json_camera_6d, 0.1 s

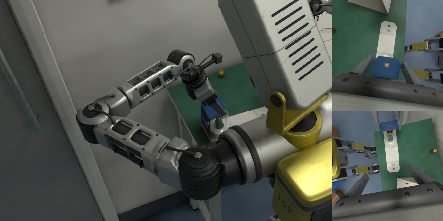R 333 -126 1204, -28 78 56, -38 -63 68, 110. L 158 -23 1256, 57 52 64, 21 66 -72, 79. Base. Camera 1024, -12 -69 -71
{"right": {"position": [0.333, -0.126, 1.204], "rotation": [-0.881, 0.022, -0.472, -0.380, -0.629, 0.679], "gripper": 0.110}, "left": {"position": [0.158, -0.023, 1.256], "rotation": [0.797, -0.545, -0.260, 0.212, 0.656, -0.725], "gripper": 0.079}, "base": [0.000, 0.000, 0.000]}

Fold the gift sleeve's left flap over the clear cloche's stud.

{"right": {"position": [0.333, -0.126, 1.204], "rotation": [-0.881, 0.022, -0.473, -0.380, -0.629, 0.679], "gripper": 0.110}, "left": {"position": [0.162, -0.021, 1.259], "rotation": [0.860, -0.479, -0.174, 0.216, 0.652, -0.727], "gripper": 0.076}, "base": [0.000, 0.000, 0.000]}
